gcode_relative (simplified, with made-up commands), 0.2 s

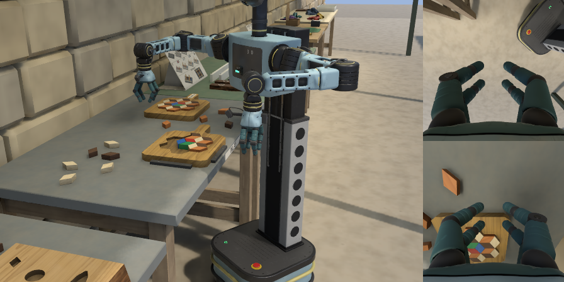R 394 -390 114, 0 1 -100, 63 -78 0, 30, tips 19 -23 131, 19 23 131, -19 24 131, -19 -24 131. L 394 388 116, 0 0 -100, -81 -59 0, 31, tips 18 24 131, 19 -24 131, -19 -24 131, -19 24 131. Base. Camera 1284 1490 672, -52 -78 -35, -83 56 -1

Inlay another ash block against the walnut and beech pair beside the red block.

T1 G91 G1 X-0.2 Y-1.1 Z-0.4 A0.0 B0.0 C0.0 S30.0
T2 G91 G1 X-0.2 Y-1.4 Z0.6
M100 (base) 3.1 11.0 -1.6
